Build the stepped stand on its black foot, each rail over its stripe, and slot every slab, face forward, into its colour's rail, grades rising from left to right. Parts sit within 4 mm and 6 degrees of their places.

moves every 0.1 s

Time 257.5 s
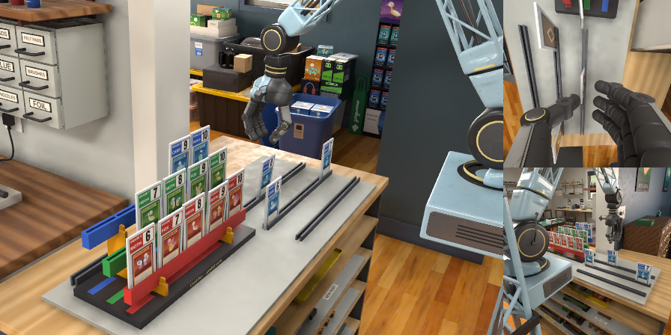C524 R514637605494600503414494550022t500476676i530521678m500521678r470522678e590490557

R502527502
R500514500
R500507500
hold
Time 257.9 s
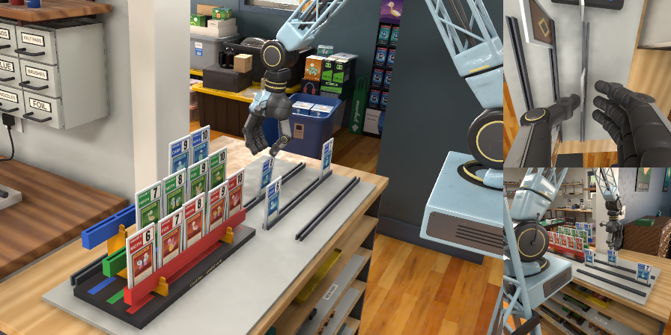C524 R515647606494600503414494550022t500476676i530521678m500521678r470522678e586493560

hold
hold
R500500499500499500500
R500501499
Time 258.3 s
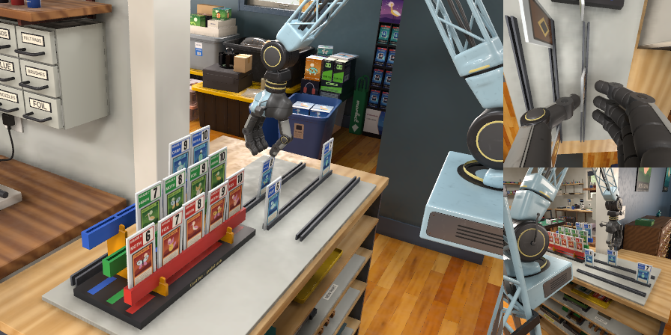C524 R515648606494600503413493550022t500476676i530521678m500521678r470522678e586493560

R503510499500500500500
R505521499500501500500t500502500i500498500m500499500r500498500
R503534499t500505500i500495500m500496500r500495500
R501541500
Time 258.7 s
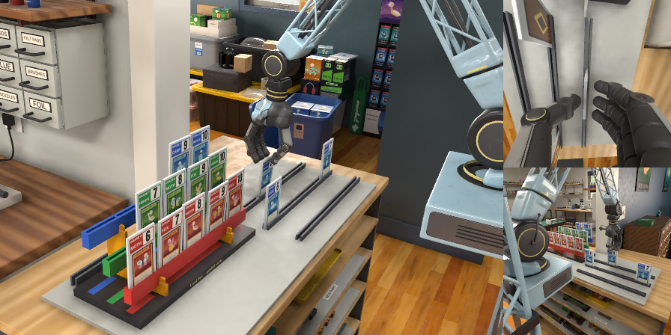C524 R516656605494600503414494550019t500478676i530520678m500520678r470520678e582497563

R500536500t500503499i500499500m500499500r500498500
R500525500t500511496i500495498m500495498r500494498
R501511499t500503500i500497500m500498500r500497500
R500504500t500503501i500496500m500497501r500496500
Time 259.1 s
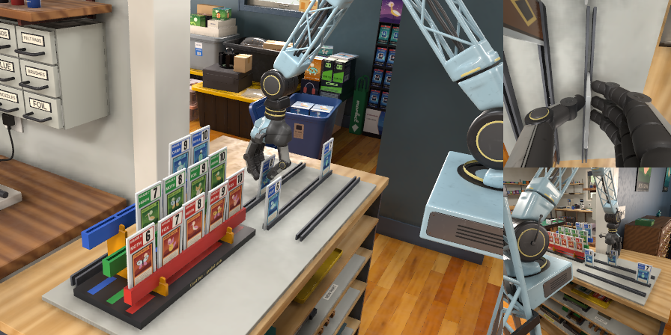C524 R516667605494600503414494550007t500485674i530515677m500516677r470514677e576502567

R500500500t500501502i500497501m500498501r500497501
Rt500503501i500496500m500496500r500495500
Rt500505500i500495500m500495500r500499500
Rt500501500i500499500m500495500
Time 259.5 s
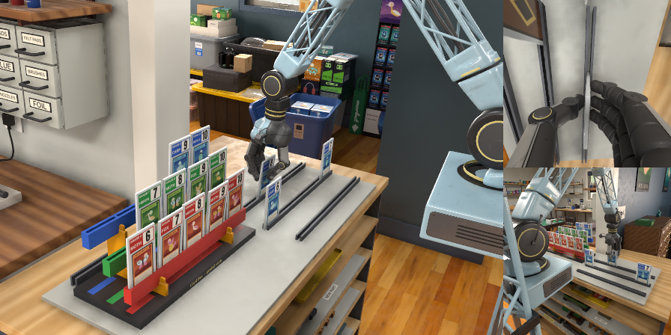C524 R516667605494600503414493550004t500486676i530512678m500513678r470513679e576502567

Rt500503499i500498499m500499500r500497499
Rt500514494i500492497m500494497r500491497
Rt500525487i500486494m500488494r500485494
Rt500530482i500483492m500485492r500482492
Rt500529483m500485493
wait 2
